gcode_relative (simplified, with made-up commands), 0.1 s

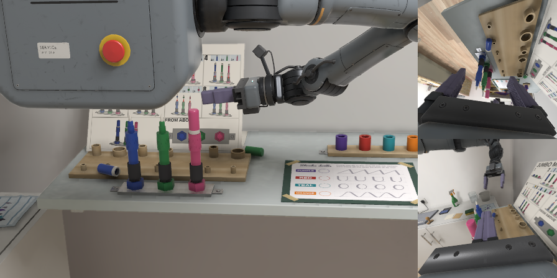R 409 -99 214, 2 99 -13, 100 -2 -2, 0. L 455 215 199, -27 -56 -79, 90 -43 0, 94. Base. Camera -1018 -364 621, 93 17 -33, 17 -98 -4

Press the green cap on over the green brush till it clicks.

T1 G91 G1 X19.1 Y-8.2 Z-12.5 A-2.3 B0.6 C-0.9 S0.0
